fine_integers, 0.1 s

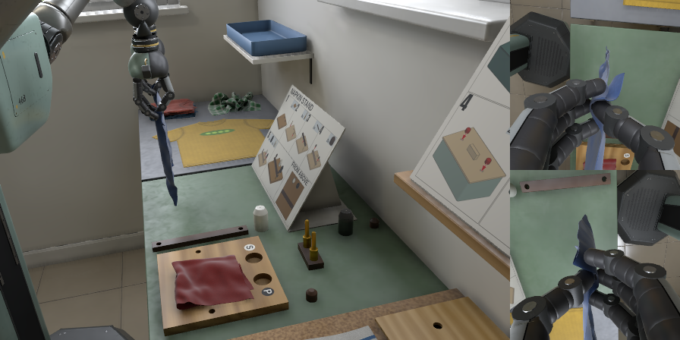R 405 26 320, -2 0 -100, -98 -21 2, 0, tips 0 -10 145, 23 -1 144, 0 7 148, -23 -4 145. L 366 241 319, -1 -1 -100, 98 21 -2, 0, tips 0 7 144, 23 0 145, 0 -10 148, -23 -1 145. Base. Camera 635 -1060 662, 0 90 -43, 100 -3 -6
40547,2649,31971,24284,-19685,-203,0,0,-977,14451,2303,-59,14439,0,746,14778,-2303,-367,14452,36605,24110,31936,-19745,-24342,220,0,0,690,14430,2303,50,14470,0,-971,14777,-2303,-76,14487,0,0,0

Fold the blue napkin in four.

37985,2073,29537,23960,-19423,-721,0,0,-75,14057,2303,-74,14437,0,-258,14371,-2303,-418,14455,34068,23592,29537,-19520,-24071,831,0,0,-192,14002,2303,48,14447,0,-19,14415,-2303,117,14397,14,-12,0
